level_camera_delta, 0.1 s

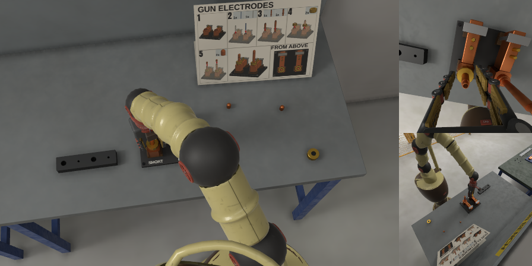R -155 1322 524, 1 100 0, 92 0 39, 50. Camera 1428, 0 92 39, 100 0 0

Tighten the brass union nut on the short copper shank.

R500500500500500500478
